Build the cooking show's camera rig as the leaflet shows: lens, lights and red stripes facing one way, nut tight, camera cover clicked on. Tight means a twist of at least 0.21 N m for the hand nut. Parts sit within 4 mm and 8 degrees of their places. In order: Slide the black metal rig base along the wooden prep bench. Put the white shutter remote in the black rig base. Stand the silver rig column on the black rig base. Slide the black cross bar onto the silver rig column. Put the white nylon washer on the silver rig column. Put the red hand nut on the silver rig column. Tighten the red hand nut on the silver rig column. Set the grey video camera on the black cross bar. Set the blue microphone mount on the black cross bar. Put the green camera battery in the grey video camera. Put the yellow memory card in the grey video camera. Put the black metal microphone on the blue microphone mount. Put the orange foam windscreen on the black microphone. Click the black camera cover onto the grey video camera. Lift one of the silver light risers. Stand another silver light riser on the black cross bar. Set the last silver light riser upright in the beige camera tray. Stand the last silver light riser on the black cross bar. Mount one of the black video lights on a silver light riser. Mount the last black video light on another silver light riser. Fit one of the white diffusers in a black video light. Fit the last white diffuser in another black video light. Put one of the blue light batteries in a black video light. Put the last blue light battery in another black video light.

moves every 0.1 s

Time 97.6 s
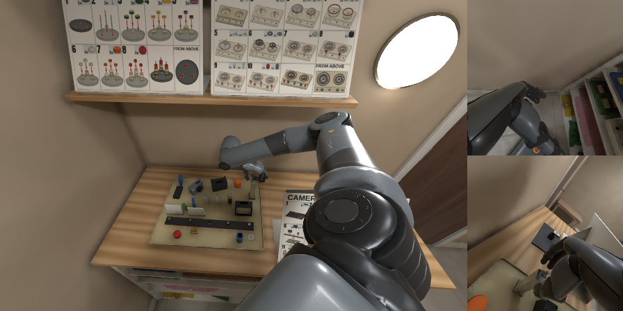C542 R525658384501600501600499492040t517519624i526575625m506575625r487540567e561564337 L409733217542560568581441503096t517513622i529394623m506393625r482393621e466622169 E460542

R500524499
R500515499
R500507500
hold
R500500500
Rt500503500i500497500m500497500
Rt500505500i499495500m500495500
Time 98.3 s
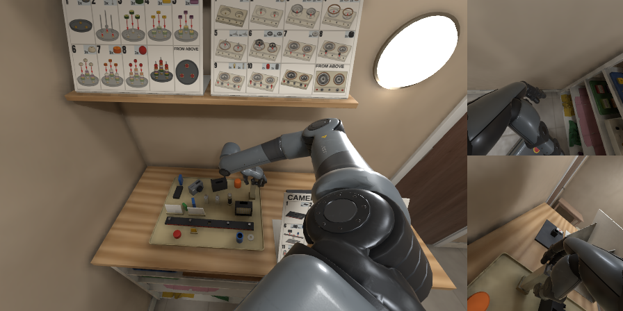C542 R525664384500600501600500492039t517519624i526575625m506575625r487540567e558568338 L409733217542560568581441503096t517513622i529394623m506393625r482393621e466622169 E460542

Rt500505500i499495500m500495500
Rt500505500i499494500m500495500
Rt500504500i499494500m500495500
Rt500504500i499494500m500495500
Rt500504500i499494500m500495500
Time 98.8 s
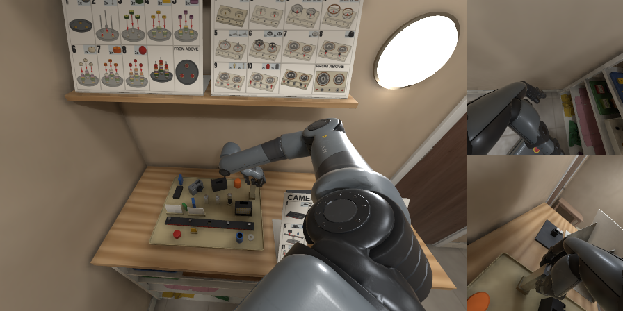C542 R525664384500600501600500492024t517526624i525566625m506566625r487540567e558568338 L409733217542560568581441503096t517513622i529394623m506393625r482393621e466622169 E460542

Rt500504500i499494500m500494500
Rt500501500i500498500m500499500
Rt501509497i500496498m500497498r500500499
Rt501517495i499493497m500495497r500500497
Rt502521493i499490496m500491496
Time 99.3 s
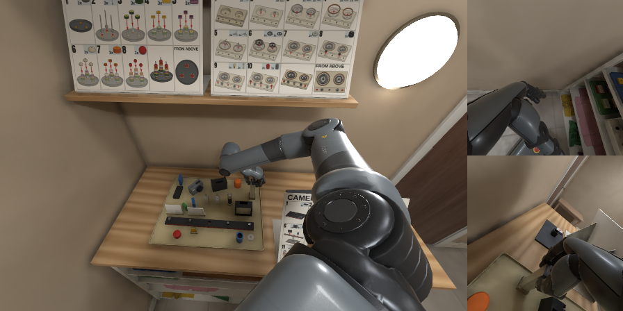C542 R525664384500600501600500492020t517528623i525564625m506564624r487540566e558568338 L409733217542560568581441503096t517513622i529394623m506393625r482393621e466622169 E460542

Rr500500497
Ri499489497r500500497
Rt502519495r500500497
R500497500r500500497
R500494500
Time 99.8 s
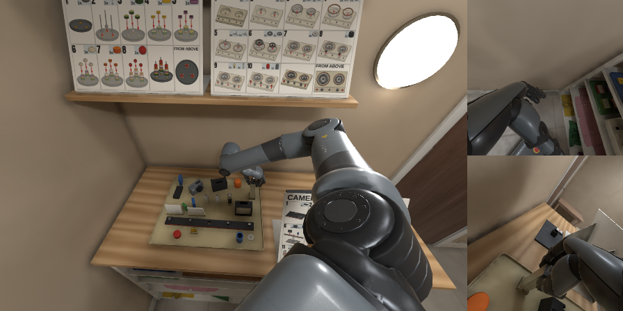C542 R525664384501600501600500492019t516528623i525563625m506564624r487540561e558568337 L409733217542560568581441503096t517513622i529394623m506393625r482393621e466622169 E460542

R500489500r500500497
R500486500
R500486500
R500488499r500501499
R500493500e500493501
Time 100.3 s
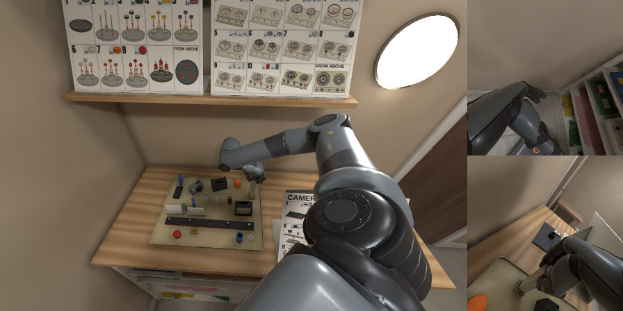C542 R525658384500600501600500492019t516528624i525563625m506564624r487540558e561565337 L409733217542560568581441503096t517513622i529394623m506393625r482393621e466622169 E460542

hold
R500499500t503519494r500501499
hold
R501498499
R502492499r500501499
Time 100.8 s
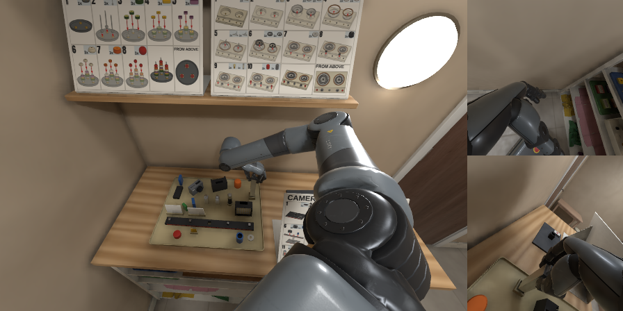C542 R526657384500600501600500492019t517528623i525563625m506564624r487542557e560564337 L409733217542560568581441503096t517513622i529394623m506393625r482393621e466622169 E460542

R505485499
R516483498
R529486496
R541491495
R549495494500499500500
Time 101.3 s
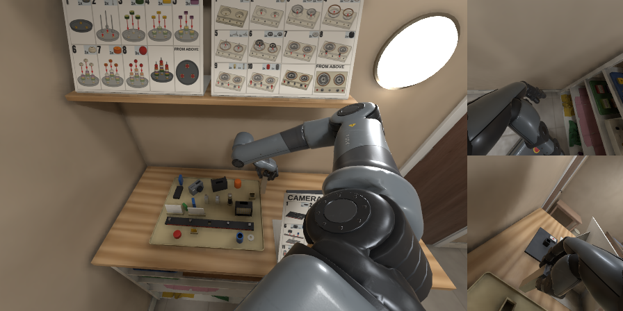C542 R540651382500600501600500492019t517528623i525563625m506564624r486542556e570556334 L409733217542560568581441503096t517513622i529394623m506393625r482393621e466623169 E460542

R553497493
R553497493
R553497493500499501500
R553498493
R553498492
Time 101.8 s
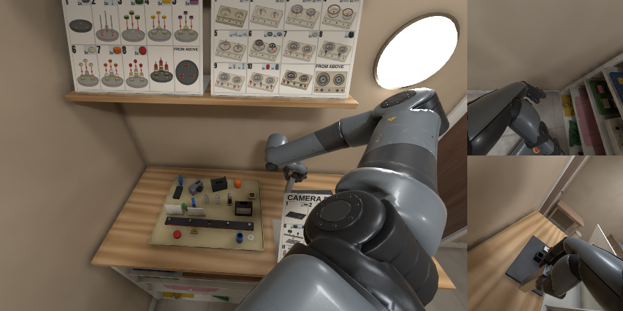C542 R570650378499600501600501494019t517528623i525563625m506564624r486542556e585545323 L409733217542560568581441503096t517513622i529394623m506393625r482393621e466623169 E460542

R553497493
R552497493500499500500
R550497493
R543499494
R535501495
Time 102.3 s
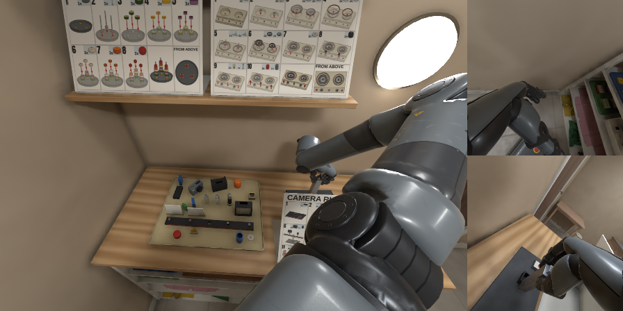C542 R596649374499600501600501495019t517528623i525563625m506564624r486542556e590536315 L409733217542560568581441503096t517513622i529394623m506393625r482393621e466623169 E460542

R523502497
R514503498
R506502499
R502501500
R501500500
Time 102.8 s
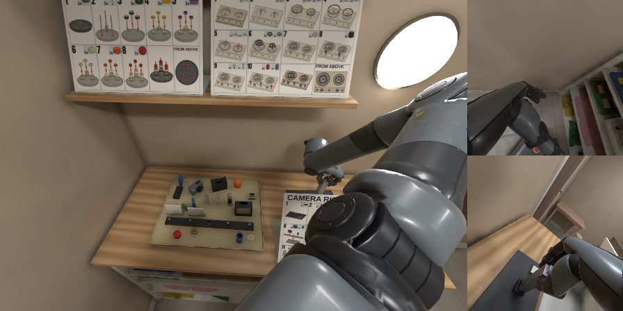C542 R602651373499600501600501495019t517528623i525563625m506564624r486542556e591536314 L409733217542560568581441503096t517513622i529394623m506393625r482393621e466623169 E460542

hold
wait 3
R500500500500499500500
R501502499501497500500
R501504499
R500503499
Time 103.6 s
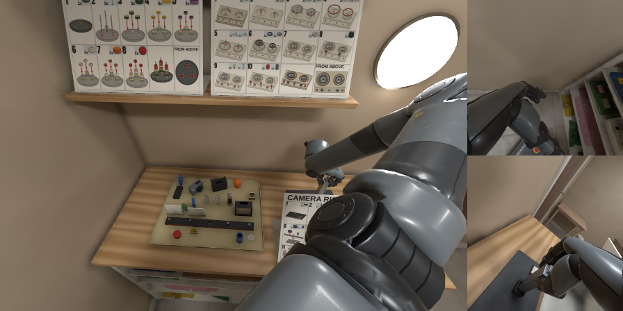C542 R602652373500600502600500498019t517528623i525563625m506564624r486542556e591536314 L409733217542560568581441503096t517513622i529394623m506393625r482393621e466623169 E460542

R500503500
R500503500
R500503500
R500503499
R499504499
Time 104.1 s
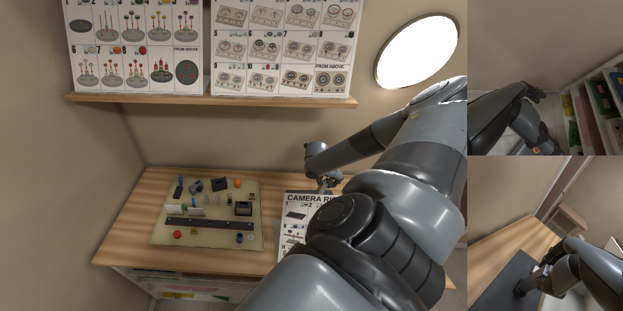C542 R602654373499600502600501498019t517528623i525563625m506564624r486542556e591537315 L409733217542560568581441503096t517513622i529394623m506393625r482393621e466623169 E460542

R499504499
R500504500
R501504500
R500504500
R500504499
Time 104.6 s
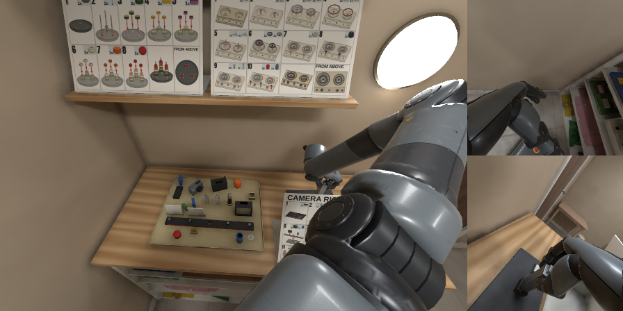C542 R602657373500600502600501498019t517528623i525563625m506564624r486542556e590539316 L409733217542560568581441503096t517513622i529394623m506393625r482393621e466623169 E460542

R500504499
R500504500
R499504500
R499504500
R500504500
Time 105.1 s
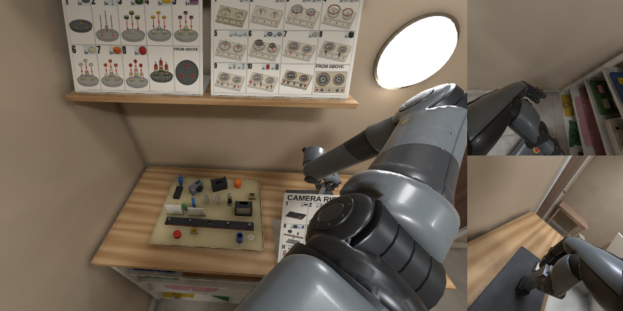C542 R602660373500600502600501498019t517528623i525563625m506564624r486542556e590541317 L409733217542560568581441503096t517513622i529394623m506393625r482393621e466623169 E460542

R500504500
R500503499
R500503499
R500503500
hold
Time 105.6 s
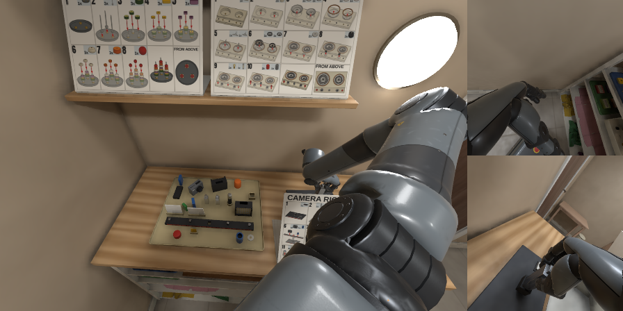C542 R602662373499600502600501498019t517529623i525563625m506564624r486542556e590543318 L409733217542560568581441503096t517513622i529394623m506393625r482393621e466623169 E460542

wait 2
Rt501510497i500494498m500496498
Rt501500500i500499500m500499500
Rt500499500i500501500m500501500
Rt500499500i500502500m500502500
Rt500499500i500503500m500503500
Rt500498500i500503500m500503500
Rt500493500i501508500m500507500r500499504
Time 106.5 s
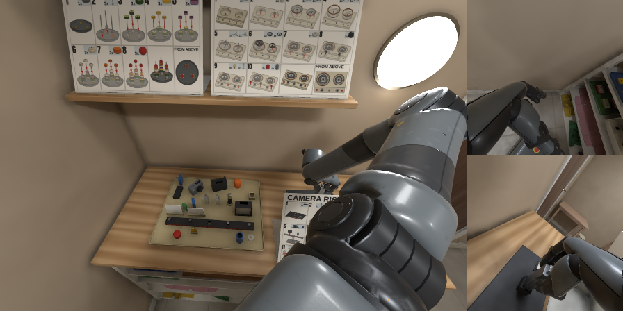C542 R602662373500600502600501498025t517525624i525567625m506567625r486542556e590543318 L409733217542560568581441503096t517513622i529394623m506393625r482393621e466623169 E460542

Rt500494500r500499505
Rt500496500r500499505
Rt500499500i500501500r500499506
Rr500499505
Rr500499504
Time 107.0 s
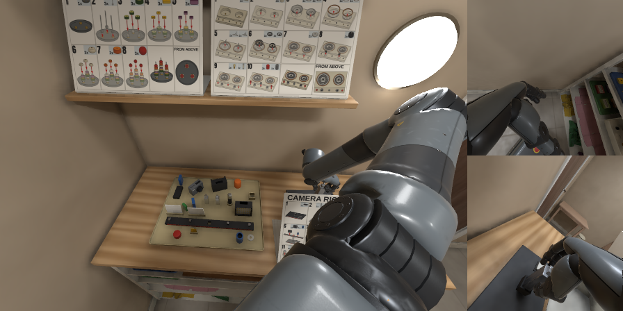C542 R602662373500600502600501498037t517520624i526573625m506573625r487540564e590543318 L409733217542560568581441503096t517513622i529394623m506393625r482393621e466623169 E460542

R500498500r500500502
R500494500
R499487500r500500501
R499479500
R500475500
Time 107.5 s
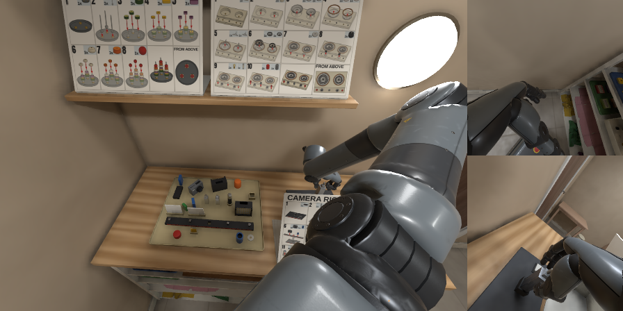C542 R602657373500600503600500498037t517520624i526573625m506573625r487540567e590539316 L409733217542560568581441503096t517513622i529394623m506393625r482393621e466623169 E460542

R500475499
R500478500
R500484500
R500491500
hold
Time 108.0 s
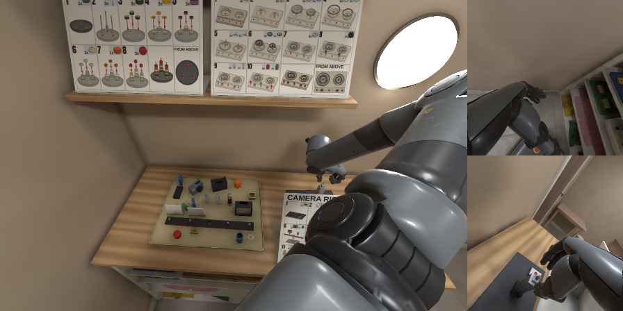C542 R602646373500600502600501498037t517520624i526573625m506573625r487540567e591532312 L409733217542560568581441503096t517513622i529394623m506393625r482393621e466623169 E460542

hold
hold
hold
hold
R500499500e503502497
Re503502497
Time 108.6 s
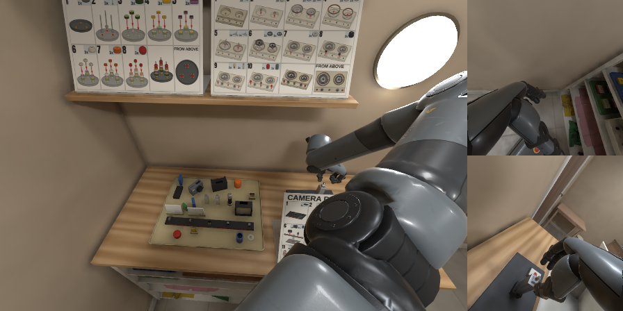C542 R602646373499600502600501498037t517520624i526573625m506573625r487540567e592532312 L409733217542560568581441503096t517513622i529394623m506393625r482393621e466622169 E460542

hold
R501500500
hold
Re504503497
hold
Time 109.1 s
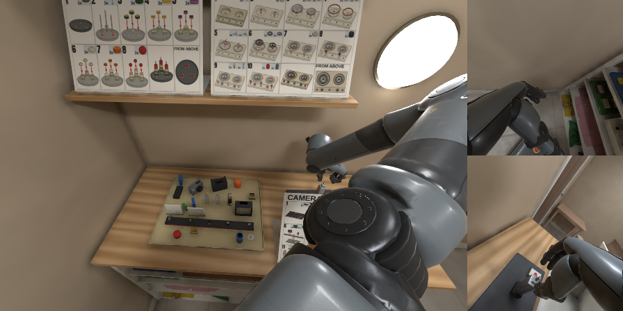C542 R602646374499600502600501498037t517520624i526573625m506573625r487540567e592533311 L409733217542560568581441503096t517513622i529394623m506393625r482393621e466622169 E460542

hold
hold
hold
hold
R492497501500497500500t500497500i500504500m500504500
R483495503500494500500t500494500i501507500m500507500
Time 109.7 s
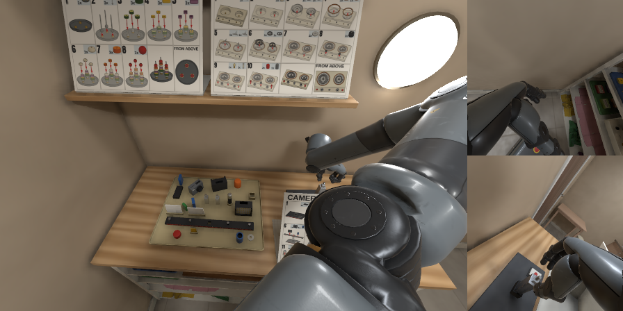C542 R601646373499600502600501500038t517520624i526574625m506574625r487540567e593533310 L409733217542560568581441503096t517513622i529394623m506393625r482393621e466622169 E460542

R473496504500491500500t500494500
R465498505500488500500
R456503506500485500500
R451509505500483500500
R448512504500482500500
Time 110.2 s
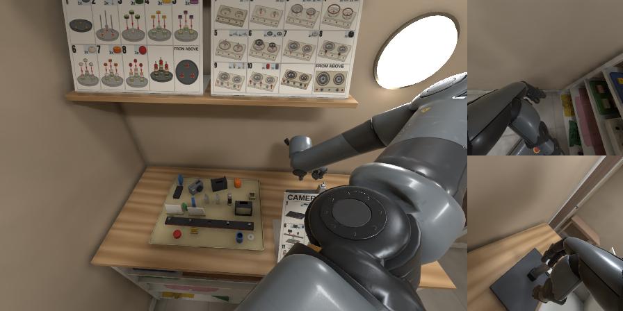C542 R580646377499600502597500524050t517514624i527580625m506580625r487540567e590535315 L409733217542560568581441503096t517513622i529394623m506393625r482393621e466622169 E460542

R448512504500482501500
R448512501500482501500
R448512499500482500500
R448512496500482500500e481510519
R448513494500482501500
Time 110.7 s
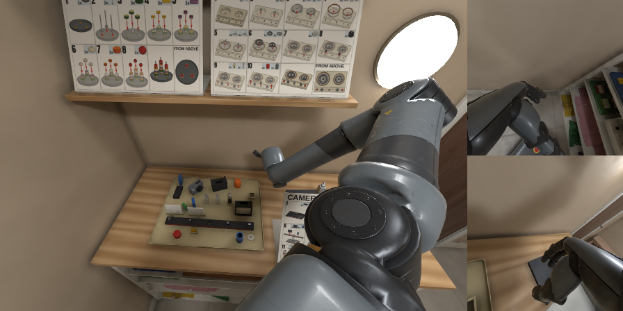C542 R551653377499600501583500556050t517514624i527580625m506580625r487540567e582541325 L409733217542560568581441503096t517513622i529394623m506393625r482393621e466622169 E460542

R448512492500482501500
R449512489500483500500
R449511487501483500500
R450512484500483500500e474513516
R451512482500484501500
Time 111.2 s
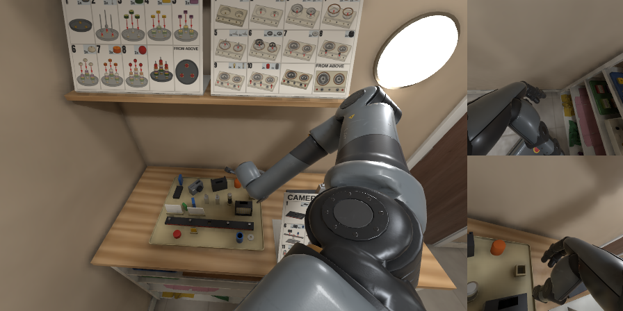C542 R526659372499600501563500578050t517514624i527580625m506580625r487540567e570548334 L409733217542560568581441503096t517513622i529394623m506393625r482393621e466622169 E460542

R452511481500484501500
R452511479500484500500
R453511478500484500500e471515510
R453511477500484501500e468513509
R454510476500485500500
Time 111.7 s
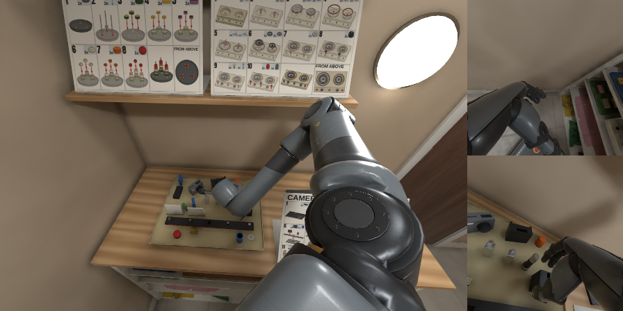C542 R496666360499600501533500594050t517514624i527580625m506580625r487540567e554557340 L409733217542560568581441503096t517513622i529394623m506393625r482393621e466622169 E460542

R455510476500485500500
R457511477500486500500
R465513481500488501500e473514501
R475515485500491501500
R485513491500495500500
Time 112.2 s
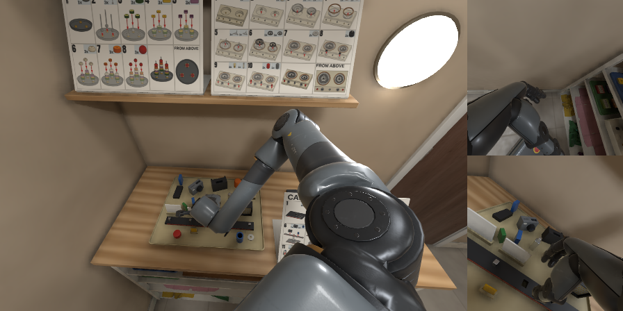C542 R476672350499600501511500599050t517514624i527580625m506580625r487540567e539566342 L409733217542560568581441503096t517513622i529394623m506393625r482393621e467622169 E460542

R493510496
R498506499
R500503500500499501500
R500501500
R501501500
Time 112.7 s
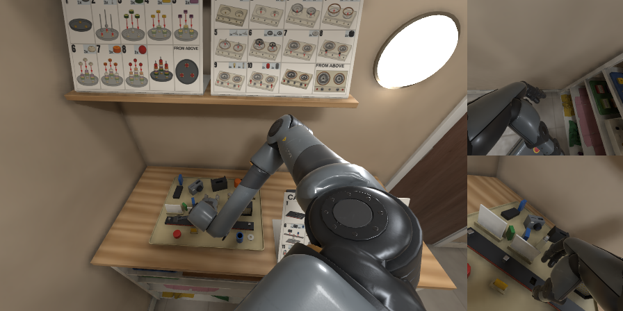C542 R473676348499600500507500600050t517514624i527580625m506580625r487540567e536568341 L409733217542560568581441503096t517513622i529394623m506393625r482393621e466622169 E460542

hold
hold
hold
R500506499500501499500
R500513499
R499521499
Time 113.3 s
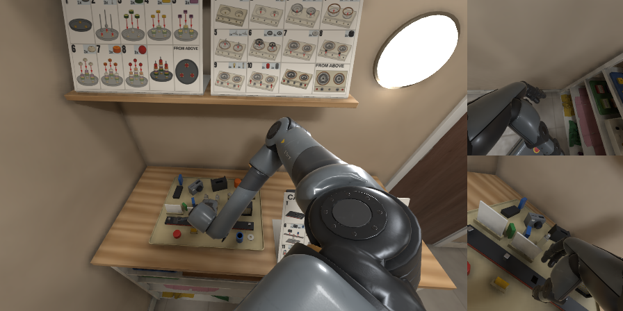C542 R473679348499600500508500600050t517514624i527580625m506580625r487540567e535570341 L409733217542560568581441503096t517513622i529394623m506393625r482393621e466622169 E460542

R499525499500501499500e489515495
R500522499e489514495
R500516500501500500500e494511496
R500508500
hold
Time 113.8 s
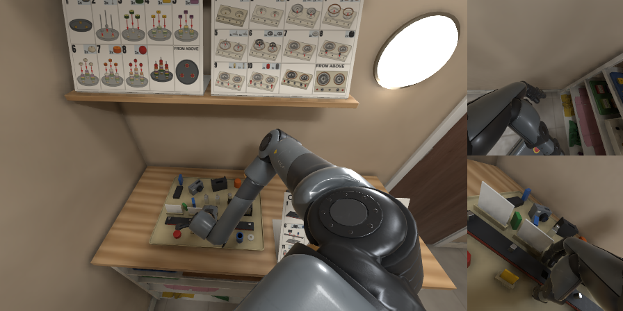C542 R473689348500600501509499600050t517514624i527580625m506580625r487540567e531577338 L409733217542560568581441503096t517513622i529394623m506393625r482393621e466622169 E460542

hold
Rt500505500i500497500m500497500
Rt500507500i500495500m500495500
Rm500495500
Rt500505500i499494500m500495500
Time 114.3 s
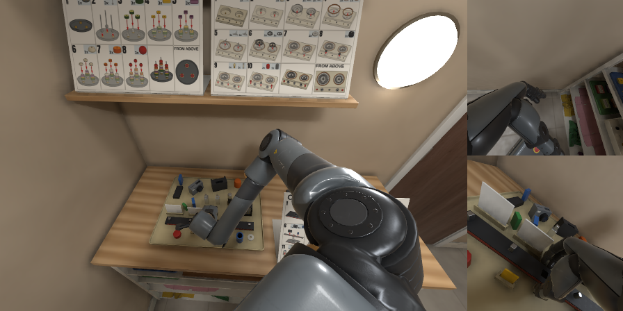C542 R473689348500600501509499600041t517519624i526577625m506576625r487540567e531577339 L409733217542560568581441503096t517513622i529394623m506393625r482393621e466622169 E460542

Rt500504500i499494500m500495500
Rt500504500i499494500m500495500
Rt500504500i499493500m500495500
R500502500t500505500i499493500m500501500
Rt500501500i500495500m500501500
Rt501513497i499493498m500494498r500500499
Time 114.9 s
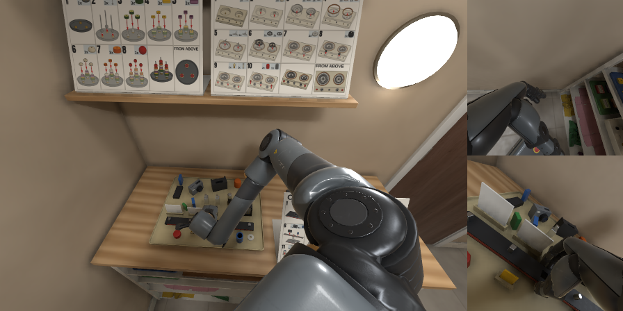C542 R473689348500600502509498600032t516522624i526570626m506572625r487540567e531577339 L409733217542560568581441503096t517513622i529394623m506393625r482393621e466622169 E460542

Rt502524493i499487496m500487496r500500497
Rt504533488i499482494m500484494
Rr500500497
Rt504532488i498481494m500484494r500500497
R501501500r500500497
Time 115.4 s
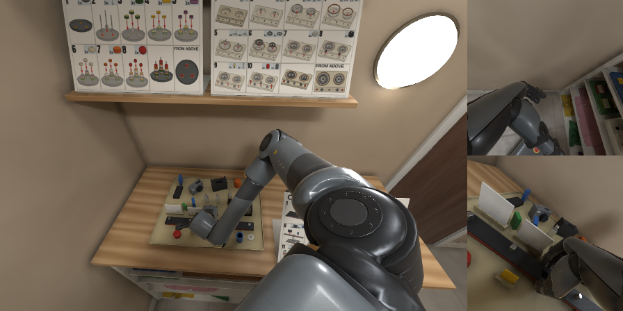C542 R473689348500600502509498600028t516524623i525569625m506569624r487540563e531577338 L409733217542560568581441503096t517513622i529394623m506393625r482393621e466622169 E460542

R501500500r500500497
R501498500
R500495500r500501497
R499492500
R499492500
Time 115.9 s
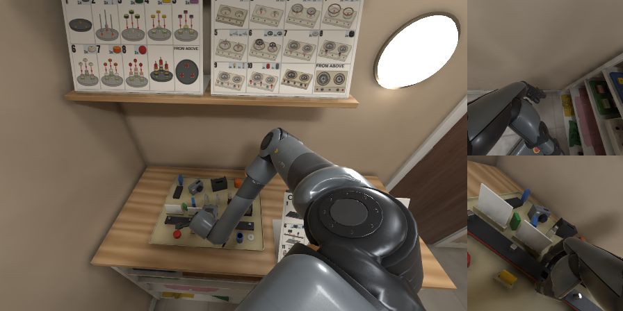C542 R473688348500600501509499600028t516524623i525568625m506569624r487541559e532576339 L409733217542560568581441503096t517513622i529394623m506393625r482393621e466622169 E460542

R500493500r500501498
R500495500
hold
hold
R500496500
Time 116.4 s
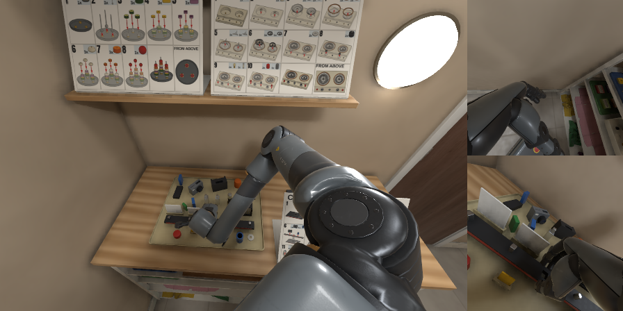C542 R473686348500600501509499600028t516524623i525568625m506569624r487542556e533575339 L409733217542560568581441503096t517513622i529394623m506393625r482393621e466622169 E460542

R500493500
R500492500
R500493500
R500495499
hold
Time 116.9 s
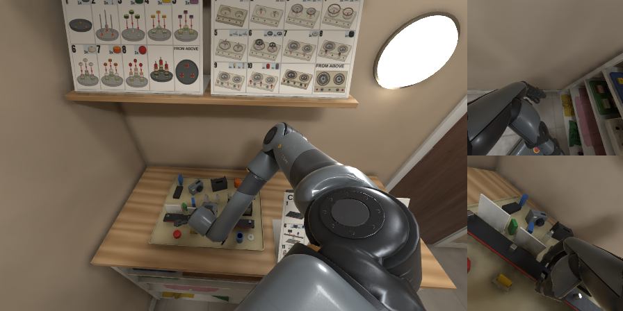C542 R473682348500600501509499600028t516524623i525568625m506569624r487542556e534573340 L409733217542560568581441503096t517513622i529394623m506393625r482393621e466622169 E460542

hold
hold
R500500500e505504499
R499500500e517516495
R499499500e526525491
Re528530487
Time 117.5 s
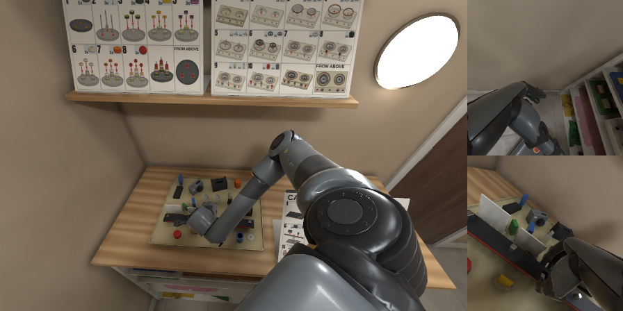C542 R473683348500600501509499600028t516524623i525568625m506569624r487542556e540580337 L409733217542560568581441503096t517513622i529394623m506393625r482393621e466622169 E460542

R500499500500500501500e526529485
Re524528483
Re521529480
R499499500e519530477
Re516530475
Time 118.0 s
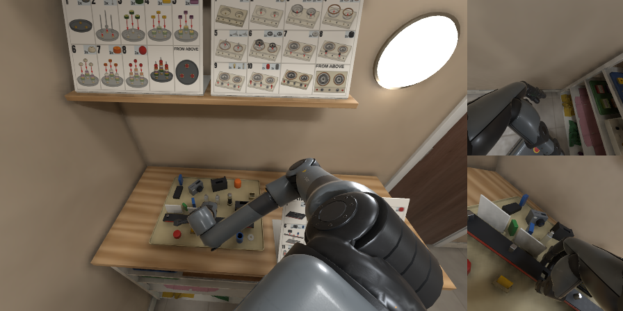C542 R473683348500600501509499600028t516524623i525568625m506569624r487542556e552596327 L409733217542560568581441503096t517513622i529394623m506393625r482393621e466622169 E460542

Re514530472
R500499500e512530469
Re509529467
R499499500501500501500e505528465
Re502526463
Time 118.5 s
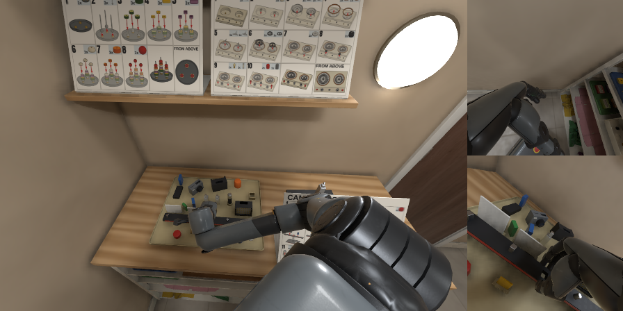C542 R473683348500600500509500600028t516524623i525568625m506569624r487542556e558612310 L409733217542560568581441503096t517513622i529394623m506393625r482393621e466622169 E460542

R500499500e499525461
R500499501e495524460
Re492520461
R500499500e493511475
hold
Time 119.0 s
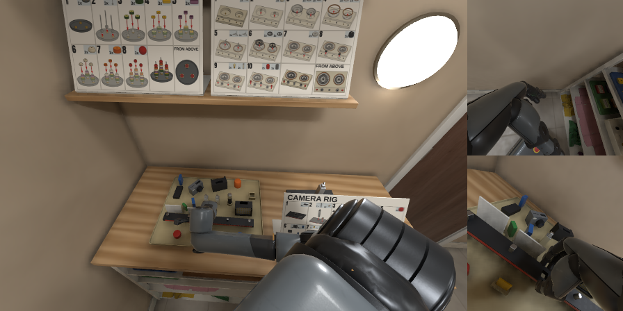C542 R473683348500600500509500600028t516524623i525568625m506569624r487542556e555623291 L409733217542560568581441503096t517513622i529394623m506393625r482393621e466622169 E460542

hold
hold
R500491500
R501482500
R504473501
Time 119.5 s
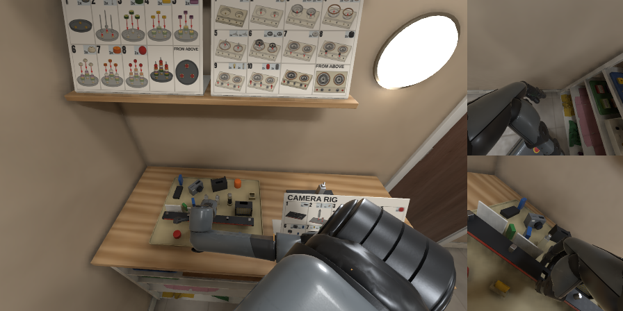C542 R473679348500600501509499600028t516524623i525568625m506569624r487542556e556623291 L409733217542560568581441503096t517513622i529394623m506393625r482393621e466622169 E460542

R509468504
R521470512
R534475519e528489505
R542479522500499499500e534486504
R543481524e533484502
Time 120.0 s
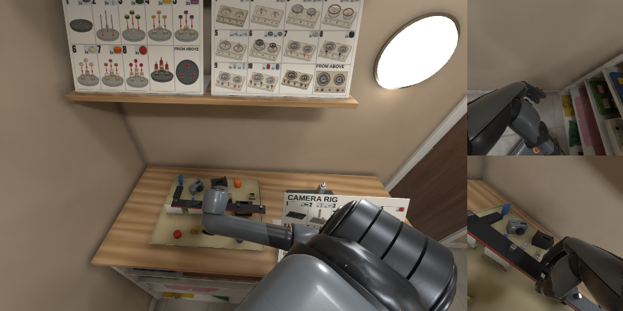C542 R487665355500600501508499600028t516524623i525568625m506569624r487542556e568618292 L409733217542560568581441502096t517513622i529394623m506393625r482393621e466622169 E460542

R543482524e532483500
R543482523t505532489r500501500e532481499
R545482521
R546483519500499499500
R548484516
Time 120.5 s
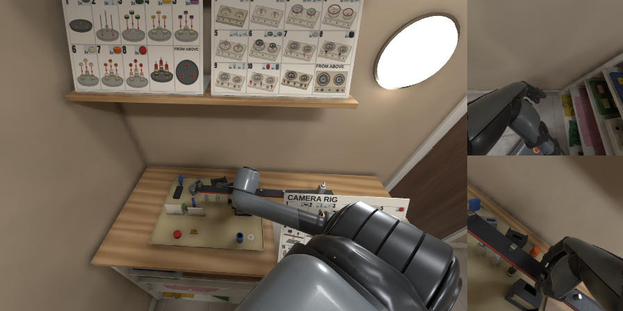C542 R509656366500600501507499600028t517524623i525568625m506569624r486543556e585608290 L409733217542560568581441503096t517513622i529394623m506393625r482393621e466622169 E460542

R549483513
R549483508501500500500e530475484
R549483505501499499500
R550483502
R550485499
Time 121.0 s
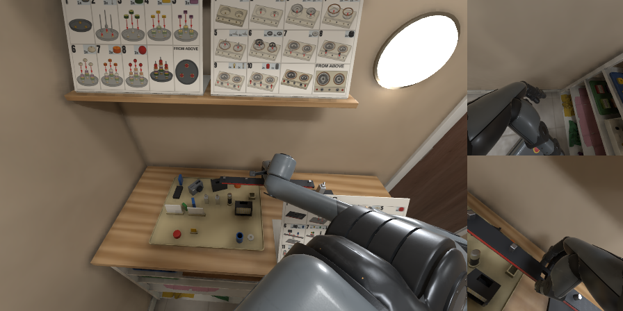C542 R539646371501600501505499600028t517524623i525568625m506568624r486543556e600594280 L409733217542560568581441503096t517513622i529394623m506393625r482393621e466622169 E460542

R551491497
R552495496500499500500
R553497497e514477472
R553499498e511478477
R552500501500500499500e505490479
